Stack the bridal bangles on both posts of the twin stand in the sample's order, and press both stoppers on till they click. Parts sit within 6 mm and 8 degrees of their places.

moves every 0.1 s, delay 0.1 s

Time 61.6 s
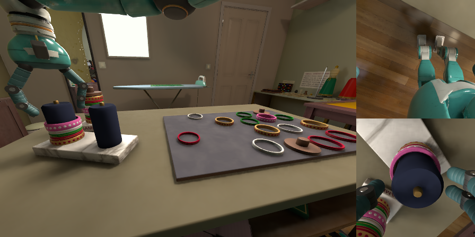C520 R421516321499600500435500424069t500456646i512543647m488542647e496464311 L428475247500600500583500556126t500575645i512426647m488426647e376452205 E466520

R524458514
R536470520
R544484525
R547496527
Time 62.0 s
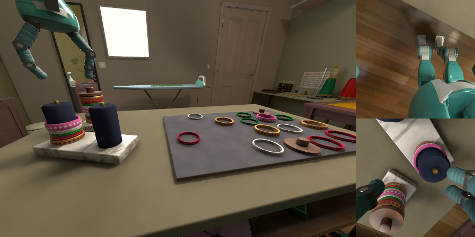C520 R433501328499600501435500424070t500456646i512543647m488543647e509457319 L428475247500600500583500556126t500575645i512426647m488426647e376452205 E466520

R547504527
R547510526
R546514526
R545517526
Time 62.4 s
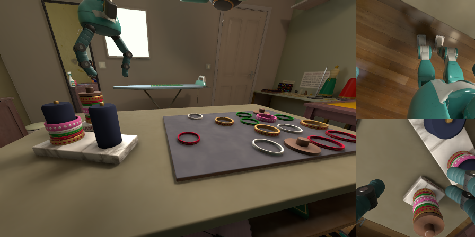C520 R453503340499600500435500424070t500456646i512543647m488543647e529460328 L428475247500600500583500556126t500575645i512426647m488426647e376452205 E466520

R545519526500500499500
R545520526
R544521525
R543523525
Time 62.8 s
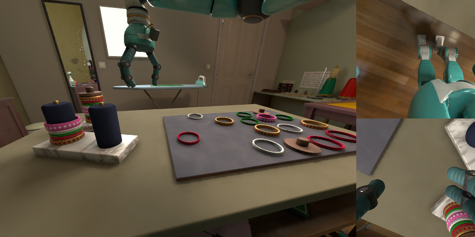C520 R472511351500600500435500424070t500456646i512543647m488543647e547465331 L428475247500600500583500556126t500575645i512426647m488426647e376452205 E466520

R543524525
R543524525
R542524525
R542525524501500500500
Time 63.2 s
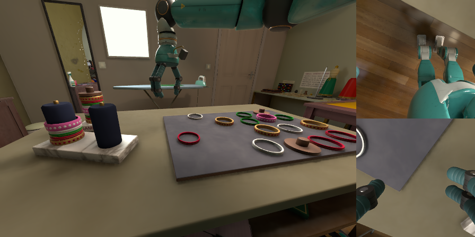C520 R491521362500600499435500424070t500456646i512543647m488543647e561468331 L428475247500600500583500556126t500575645i512426647m488426647e376452205 E466520

R542525524
R541524524
R535521521
R526516515
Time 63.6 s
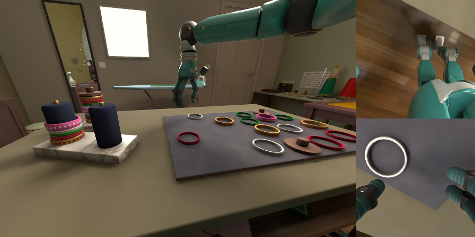C520 R509532372500600500435500424070t500456646i512543647m488543647e572471329 L428475247500600500583500556126t500575645i512426647m488426647e376452205 E466520

R516509509
R507504504
hold
R499500500
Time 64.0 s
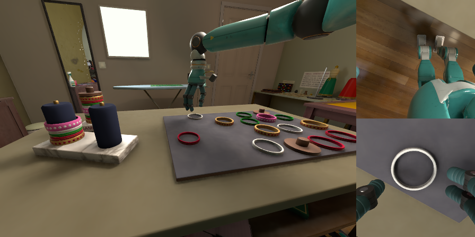C520 R515536375500600500435500424070t500456646i512543647m488543647e573472328 L428475247500600500583500556126t500575645i512426647m488426647e376452205 E466520

hold
R500504501
R501511502
R501518502
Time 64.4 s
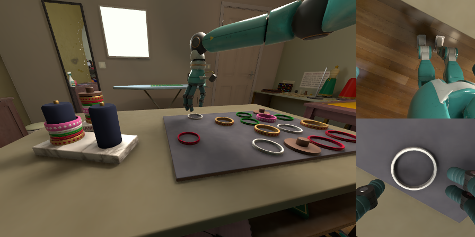C520 R515537376500600500435500424070t500456646i512543647m488543647e573473328 L428475247500600500583500556126t500575645i512426647m488426647e376452205 E466520

R501520501
R500518500
R500513500
R500508500
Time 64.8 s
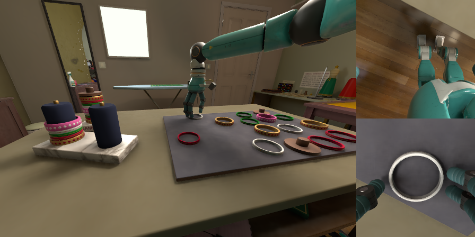C520 R515545376500600500435500424070t500456646i512543647m488543647e572476328 L428475247500600500583500556126t500575645i512426647m488426647e376452205 E466520

hold
R500502500
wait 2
Rt500505500i500495500m500495500
R500501500
hold
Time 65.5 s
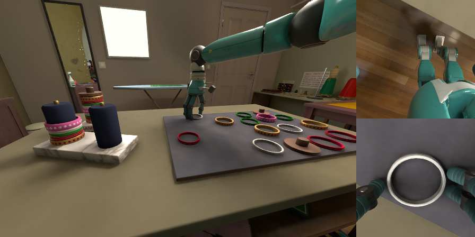C520 R515546376500600500435500424068t500456646i512542647m488541647e572477328 L428475247500600500583500556126t500575645i512426647m488426647e376452205 E466520

Rt500505500i500495500m500495500
Rt500505500i500495500m500495500
Rt500505500i500495500m500495500
Rt500500499i500495500m500500499
Rt500502500i500499500m500499500
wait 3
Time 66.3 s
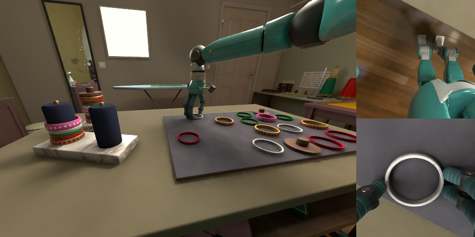C520 R515546376500600500435500424062t500459646i512538647m488537647e572477328 L428475247500600500583500556126t500575645i512426647m488426647e376452205 E466520

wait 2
R500500500
hold
R500498500
R497494498
R492487495
R482481489
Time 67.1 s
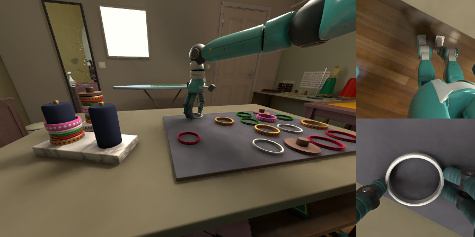C520 R513543375500600500435500424062t500459646i512538647m488537647e572475328 L428475247500600500583500556126t500575645i512426647m488426647e376452205 E466520

R469477482
R460476477
R457476475
R457477474
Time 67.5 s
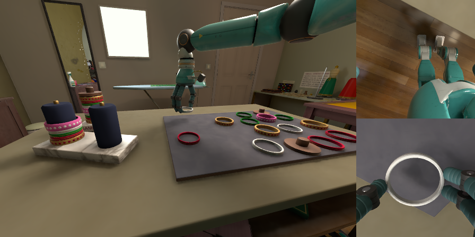C520 R498533366500600500435500424062t500459646i512538647m488537647e565473330 L428475247500600500583500556126t500575645i512426647m488426647e376452205 E466520

R456478474499500500500
R456479474
R456479474
R456480474e462490500
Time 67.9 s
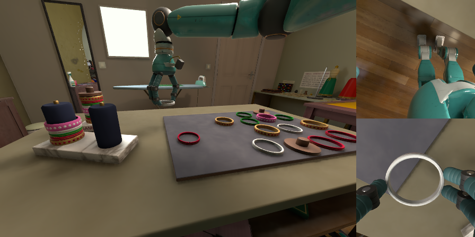C520 R479523355500600500435500424062t500459646i512538647m488537647e551471332 L428475247500600500583500556126t500575645i512426647m488426647e376452205 E466520

R455481474
R455482474
R454484473
R454484473
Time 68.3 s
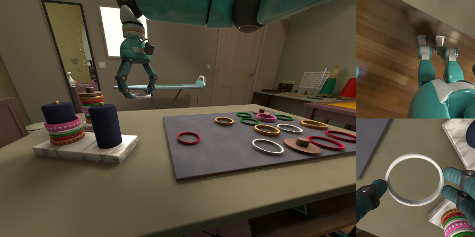C520 R459515343500600500435500424062t500459646i512538647m488537647e533467330 L428475247500600500583500556126t500575645i512426647m488426647e376452205 E466520

R454485473
R453488473499500500500
R453490473
R453494473
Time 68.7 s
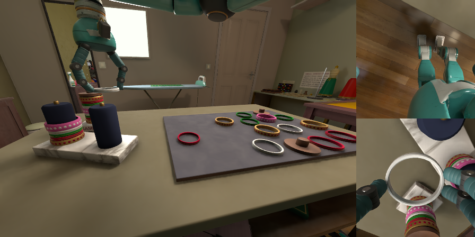C520 R439510331501600499435500424062t500459646i512538647m488537647e513463322 L428475247500600500583500556126t500575645i512426647m488426647e376452205 E466520

R453499473
R460504477
R471508484
R483508491
